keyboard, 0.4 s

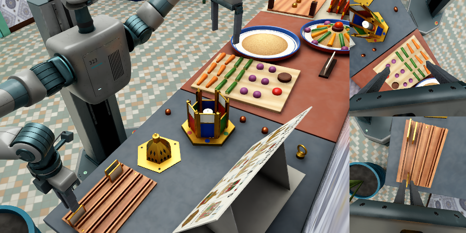R -348 714 446, 1 100 0, 85 -1 -53, 14. L 154 552 1076, 0 100 1, -48 0 88, 128. Base. Camera 794, -5 67 74, 100 8 0

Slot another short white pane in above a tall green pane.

R> f1
